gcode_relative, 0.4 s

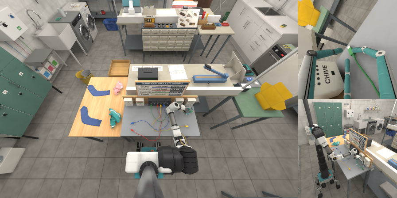R 524 -519 886, 7 -83 -55, -4 55 -84, 31, tips 0 -22 199, 19 11 199, -19 11 199. Base. Head 0 60. Camera 41 -8 2020, 49 0 -87, 0 -100 0

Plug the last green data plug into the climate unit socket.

G91 G1 X-2.0 Y-10.2 Z-12.4 A0.0 B0.0 C-3.4 S31.1
